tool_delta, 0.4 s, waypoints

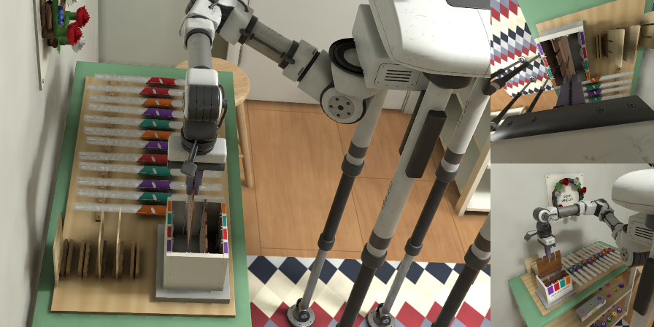R 36 1103 1072, 0 100 0, -100 0 -6, 2. Base. Camera 1366, 9 69 72, 99 -13 0

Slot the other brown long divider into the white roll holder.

R500500565500500500498 B500500500
